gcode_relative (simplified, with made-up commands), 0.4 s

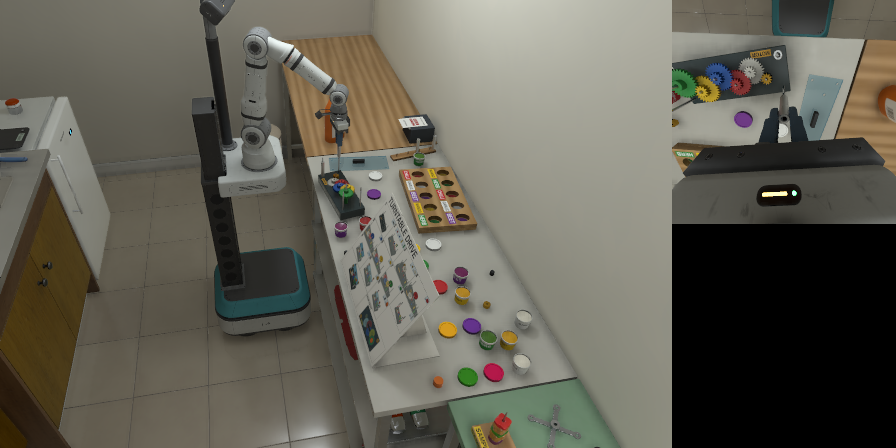R 404 -122 205, 1 0 -100, -13 99 0, 14. Base. Camera 24 -1991 1462, 14 73 -67, 98 -18 1

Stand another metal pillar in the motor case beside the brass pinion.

G91 G1 X0.2 Y0.0 Z-48.3 A0.0 B0.0 C0.0 S10.1
